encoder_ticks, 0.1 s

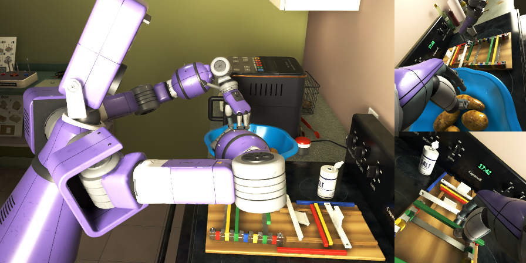R joints 132 54 -114 126 55 -91 114, 486 -234 80, 5 -3 -100, 77 -63 6, 5, tips 15 37 124, 23 57 126, 6 57 125, -10 43 56. L joints 107 21 -55 61 96 -90 -48, 590 53 170, -1 0 -100, -4 100 0, 17, tips 15 -31 125, 24 -63 126, 6 -63 126, -10 -40 66. Torso joints 437. Base. Camera -136 -852 693, 49 77 -41, 84 -54 0
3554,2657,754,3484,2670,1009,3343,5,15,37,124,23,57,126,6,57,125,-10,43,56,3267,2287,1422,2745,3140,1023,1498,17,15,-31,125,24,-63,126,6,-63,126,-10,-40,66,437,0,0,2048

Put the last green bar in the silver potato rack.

3534,2655,751,3483,2653,1014,3352,0,16,50,119,22,50,123,6,50,122,-10,43,56,3268,2288,1423,2747,3141,1023,1498,18,15,-31,125,23,-63,126,6,-64,126,-10,-40,66,438,0,0,2048
